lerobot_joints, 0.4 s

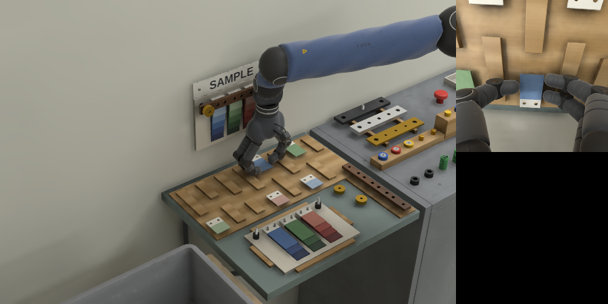R joints 129 23 -125 91 -70 31 70, 847 -146 16, 6 -1 -100, 12 99 0, 38, tips 0 -31 158, 15 29 160, -15 30 160. Torso joints 429. Base. Camera -318 1038 1225, 61 -55 -57, -67 -74 0
{"j1.pos": 128.8, "j2.pos": 23.0, "j3.pos": -125.1, "j4.pos": 90.9, "j5.pos": -70.5, "j6.pos": 31.4, "j7.pos": 69.8, "grip.pos": 25, "thumb_x.pos": 0.0, "thumb_y.pos": -31.3, "thumb_z.pos": 158.5, "index_x.pos": 15.2, "index_y.pos": 29.1, "index_z.pos": 160.0, "middle_x.pos": -15.2, "middle_y.pos": 29.8, "middle_z.pos": 160.4, "t1.pos": 429.3, "forward.pos": 0.0, "left.pos": 0.0, "turn_left.pos": 0.0}

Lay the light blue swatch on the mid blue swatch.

{"j1.pos": 128.8, "j2.pos": 23.1, "j3.pos": -125.1, "j4.pos": 91.0, "j5.pos": -70.4, "j6.pos": 31.3, "j7.pos": 69.9, "grip.pos": 18, "thumb_x.pos": 0.0, "thumb_y.pos": -25.3, "thumb_z.pos": 158.5, "index_x.pos": 15.2, "index_y.pos": 24.6, "index_z.pos": 160.0, "middle_x.pos": -15.2, "middle_y.pos": 24.8, "middle_z.pos": 160.4, "t1.pos": 429.3, "forward.pos": -0.1, "left.pos": 0.0, "turn_left.pos": 0.0}
